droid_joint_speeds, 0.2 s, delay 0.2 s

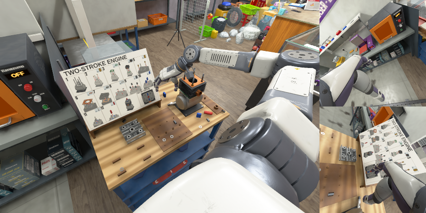R joints 24 88 -34 96 110 -47 -48, 493 -476 209, 8 -6 -99, 74 67 2, 80, tips 15 -1 124, 24 94 125, 6 95 125, -10 40 66, -21 39 60. L joints -7 88 55 110 93 -100 19, 394 467 515, 0 0 -100, -100 0 0, 96, tips 15 12 123, 21 -106 124, 4 -106 125, -13 -107 122, -28 -104 102. Torso joints 774. Base. Head -44 47. Camera 107 -55 686, 49 -48 -73, -70 -72 0

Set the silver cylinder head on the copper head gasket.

[0.16, -0.37, -0.36, 0.53, -2.07, -0.09, 2.54, 0.17, 0.000, 0.000, 0.000, 0.000, 0.000, 0.000, 0.000, 0.000, 0.000, 0.000, 0.000, 0.000, 0.000, 0.000, 0.000, 0.00, -0.01, 0.00, 0.01, -0.01, -0.01, 0.00, 0.00, 0.000, 0.000, 0.000, 0.000, 0.000, 0.000, 0.000, 0.000, 0.000, 0.000, 0.000, 0.000, 0.000, 0.000, 0.000, 0.002, 0.000, 0.000, 0.00, 0.00, 0.00]
